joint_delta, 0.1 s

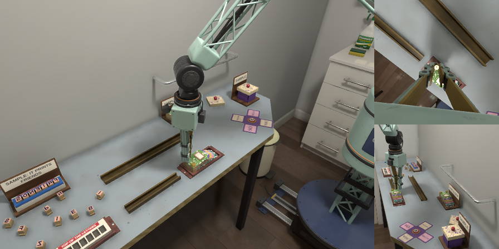R joints 35 55 87 0 38 23, 758 -506 62, 1 -1 -100, -84 -54 0, 15. Torso joints 158. Camera 1249 4 726, -56 -58 -59, -72 69 1

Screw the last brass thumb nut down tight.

R500500500501501709494
